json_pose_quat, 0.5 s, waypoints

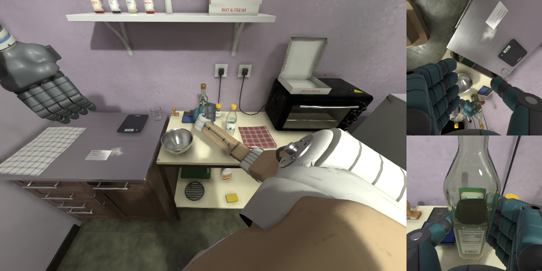R 674 -639 108, 66 -67 -33, -71 -70 1, 55, tips 0 -46 179, 43 34 183, 14 34 183, -14 34 183, -43 34 183. L 682 -46 401, 16 -27 -95, 97 -14 21, 64, tips 0 47 180, 43 -43 183, 14 -43 183, -14 -43 183, -43 -43 183. Camera 83 -63 641, 53 -51 -68, -69 -72 0
{"right": {"position": [0.674, -0.639, 0.108], "rotation": [0.225, 0.754, -0.311, 0.532], "gripper": 0.055, "thumb": [0.000, -0.046, 0.179], "index": [0.043, 0.034, 0.183], "middle": [0.014, 0.034, 0.183], "ring": [-0.014, 0.034, 0.183], "little": [-0.043, 0.034, 0.183]}, "left": {"position": [0.682, -0.046, 0.401], "rotation": [0.156, 0.753, 0.638, -0.023], "gripper": 0.064, "thumb": [0.000, 0.047, 0.180], "index": [0.043, -0.043, 0.183], "middle": [0.014, -0.043, 0.183], "ring": [-0.014, -0.043, 0.183], "little": [-0.043, -0.043, 0.183]}}

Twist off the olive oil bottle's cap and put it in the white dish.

{"right": {"position": [0.683, -0.612, 0.175], "rotation": [0.206, 0.774, -0.269, 0.534], "gripper": 0.040, "thumb": [0.000, -0.021, 0.173], "index": [0.043, 0.023, 0.180], "middle": [0.014, 0.023, 0.180], "ring": [-0.014, 0.023, 0.180], "little": [-0.043, 0.023, 0.180]}, "left": {"position": [0.683, -0.046, 0.400], "thumb": [0.000, 0.047, 0.181]}}
